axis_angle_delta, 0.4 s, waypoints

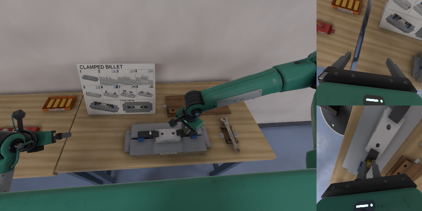R 426 -159 956, 0 0 -100, 79 61 0, 17. L 410 430 1003, 51 3 -86, 6 -100 0, 110. Base. Head -4 52. Camera 129 -5 1543, 61 -4 -79, -7 -100 0

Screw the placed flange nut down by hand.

right position: -0.1 0.1 -0.1; rotation: 0.01 0.00 -1.00 51.7; gripper: 1.2
left position: 0.0 0.0 0.0
base: 0.0 0.0 0.0
head: 0.1 0.0
